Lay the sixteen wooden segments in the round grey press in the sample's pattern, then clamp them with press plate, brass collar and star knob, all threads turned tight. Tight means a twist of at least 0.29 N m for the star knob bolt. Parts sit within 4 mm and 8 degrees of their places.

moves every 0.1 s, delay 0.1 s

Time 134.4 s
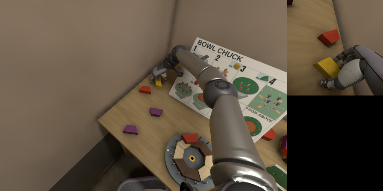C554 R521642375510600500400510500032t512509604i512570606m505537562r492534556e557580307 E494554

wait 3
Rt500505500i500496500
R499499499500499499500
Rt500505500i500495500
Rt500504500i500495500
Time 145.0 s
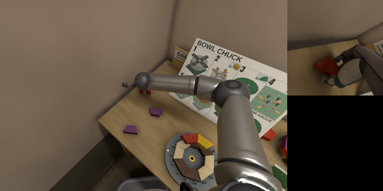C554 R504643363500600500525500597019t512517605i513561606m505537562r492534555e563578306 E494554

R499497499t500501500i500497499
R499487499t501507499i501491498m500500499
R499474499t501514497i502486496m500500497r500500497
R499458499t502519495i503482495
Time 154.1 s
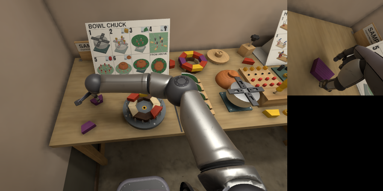C554 R442635345500600500442500581036t512506604i512572606m505537562r492534555e528577309 E494554

hold
hold
hold
R501500499
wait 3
R500506500t500504500i500497500
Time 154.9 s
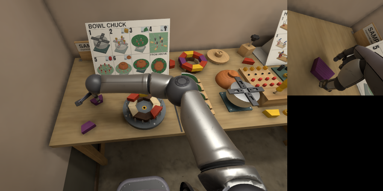C554 R442635345500600500442500581036t512506604i512572606m505537562r492534555e528577309 E494554

R500514500501500499500t500505500i500496500
R499520500t500505500
R499519499t500505500i500496500
R500514499t500504500i500495500
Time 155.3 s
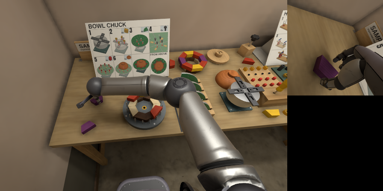C554 R442640345501600500442500581030t512510604i512568606m505537562r492534555e528579309 E494554

R500508499t500504500i500495500
Rt500504500i500494500
Rt500504500i500494500
Rt500504500i500494500
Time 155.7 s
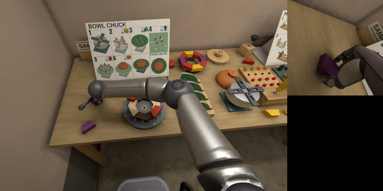C554 R442643345501600500442500581022t512515604i512562606m505537562r492534555e527580308 E494554

Rt500504500i500494500
Rt500504500i500498500
R500498499t500505499i501493498
R500492499t501511497i502487496m500500497r500500498
R502485499500499500500t502517496i503481494
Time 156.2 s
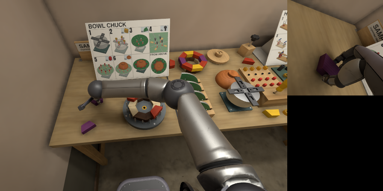C554 R442643345501600500442500581018t512517605i512559606m505537562r492534555e527580308 E494554

R511476496500492500500i503483495r500500497e521489504
R523470492500484500500t502518496m500500497e538485505
R538465487500473500500t501518496r500500498e554482505
R549463484500466500500m500500497r500500498e565479501
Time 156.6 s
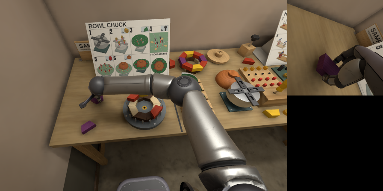C554 R445636344501600501436500577016t513518604i513557605m506537559r492534552e533577309 E494554

R555463482499462500500e570484495
R558464481499460500500t502517496m500500497r500500498
R559472480499459500500
R558481480500460500500m500500498r500500498e556504482
